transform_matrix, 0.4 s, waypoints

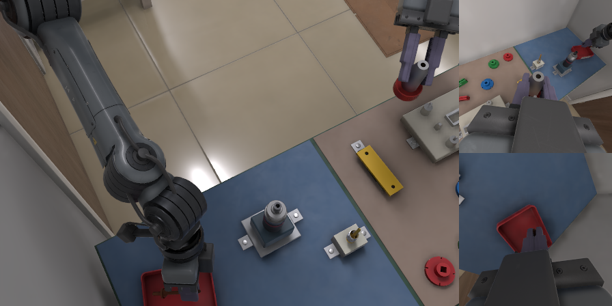R 561 -346 74, 38 -15 -91, 77 -50 40, 4. L 463 112 260, 63 -53 -56, -64 -77 0, 24. Camera 697 -345 914, -36 19 -91, 47 88 0
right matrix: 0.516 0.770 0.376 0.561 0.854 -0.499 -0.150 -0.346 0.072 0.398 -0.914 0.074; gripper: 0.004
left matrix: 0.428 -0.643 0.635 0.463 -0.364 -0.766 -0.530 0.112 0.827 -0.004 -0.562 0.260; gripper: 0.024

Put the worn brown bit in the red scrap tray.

right matrix: 0.456 0.830 0.322 0.560 0.889 -0.435 -0.140 -0.346 0.024 0.350 -0.936 0.031; gripper: 0.000
left matrix: 0.428 -0.643 0.635 0.463 -0.364 -0.765 -0.531 0.112 0.827 -0.004 -0.562 0.260; gripper: 0.000
